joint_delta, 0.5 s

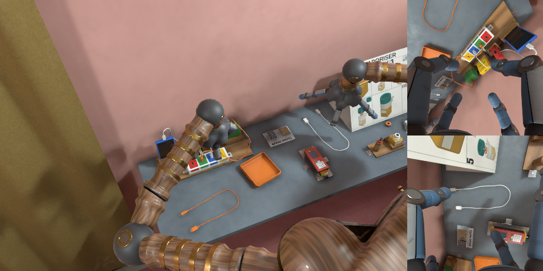R joints 72 79 -102 116 60 -83 -81, 627 -427 181, 19 -15 -97, -59 77 -24, 118, tips 0 -74 179, 145 0 159, 0 63 179, -146 0 158. L joints 46 71 -82 115 61 -88 -41, 703 119 292, 33 -16 -93, 27 96 -7, 90, tips 0 55 178, 55 0 179, 0 -55 178, -55 0 179. Torso joints 506. Base. Camera -44 514 1425, 54 -27 -80, -51 -86 -6

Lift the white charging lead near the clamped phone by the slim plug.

R481438516440514479639457t500522500i501500499m500476491r500500500 L451471493480507535495500t500500500i500500500m500501500r501500500
